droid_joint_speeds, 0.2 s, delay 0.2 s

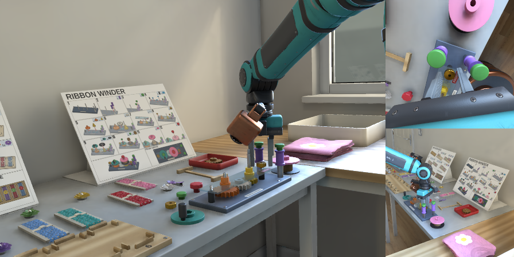R joints 30 2 111 0 67 -157, 571 -295 60, 1 0 -100, -80 -59 0, 35. Camera -60 538 311, 72 -68 -15, -69 -72 -6

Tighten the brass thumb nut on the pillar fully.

[0.00, 0.00, 0.00, 0.00, 0.00, 0.00, 1.00]
